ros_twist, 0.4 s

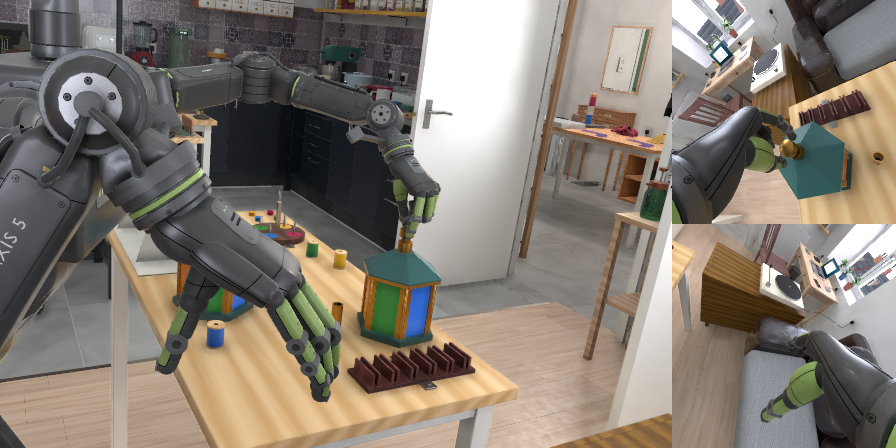R 332 -457 1102, 0 0 -100, 100 0 0, 96, tips 15 -12 123, 21 106 124, 4 106 125, -13 107 122, -28 104 102. L 579 253 1013, 0 -1 -100, -66 75 -1, 6, tips -2 -33 124, 32 -62 125, 7 -45 70, -10 -42 62, -22 -41 56. Base. Camera 360 -902 1356, 7 96 -29, 99 -4 10

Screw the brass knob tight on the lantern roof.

right_twist: {linear: {x: -0.001, y: 0.000, z: 0.000}, angular: {x: 0.00, y: 0.00, z: 0.00}}
right_gripper: {position: 0.096}
right_thumb: {thumb_x: 0.000, thumb_y: 0.000, thumb_z: 0.000}
right_index: {index_x: 0.000, index_y: 0.000, index_z: 0.000}
right_middle: {middle_x: 0.000, middle_y: 0.000, middle_z: 0.000}
right_ring: {ring_x: 0.000, ring_y: 0.000, ring_z: 0.000}
right_little: {little_x: 0.000, little_y: 0.000, little_z: 0.000}
left_twist: {linear: {x: -0.001, y: 0.000, z: 0.000}, angular: {x: 0.00, y: 0.00, z: 0.00}}
left_gripper: {position: 0.019}
left_thumb: {thumb_x: 0.040, thumb_y: 0.011, thumb_z: -0.001}
left_index: {index_x: -0.039, index_y: -0.010, index_z: 0.000}
left_middle: {middle_x: 0.000, middle_y: 0.000, middle_z: 0.000}
left_ring: {ring_x: 0.000, ring_y: 0.000, ring_z: 0.000}
left_little: {little_x: 0.000, little_y: 0.000, little_z: 0.000}
cmd_vel: {linear: {x: 0.000, y: 0.000}, angular: {z: 0.000}}
